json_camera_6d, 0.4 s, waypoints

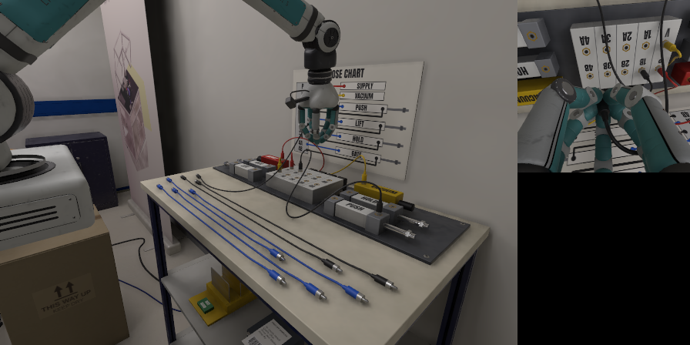R 166 -99 764, 8 87 48, 32 -48 82, 6, tips 0 -16 144, 12 -4 146, 6 6 145, -5 6 144, -10 -4 146. Base. Camera 324, -1 -95 -30
{"arm": {"position": [0.166, -0.099, 0.764], "rotation": [-0.944, -0.091, 0.318, 0.322, -0.478, 0.817], "gripper": 0.006, "thumb": [0.000, -0.016, 0.144], "index": [0.012, -0.004, 0.146], "middle": [0.006, 0.006, 0.145], "ring": [-0.005, 0.006, 0.144], "little": [-0.010, -0.004, 0.146]}, "base": [0.000, 0.000, 0.000]}

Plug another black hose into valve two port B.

{"arm": {"position": [0.172, -0.104, 0.841], "rotation": [-0.860, -0.144, 0.490, 0.485, -0.532, 0.694], "gripper": 0.015, "thumb": [0.000, 0.004, 0.131], "index": [-0.020, 0.007, 0.120], "middle": [-0.013, -0.018, 0.120], "ring": [0.013, -0.017, 0.120], "little": [0.022, 0.007, 0.118]}, "base": [0.000, 0.000, 0.000]}
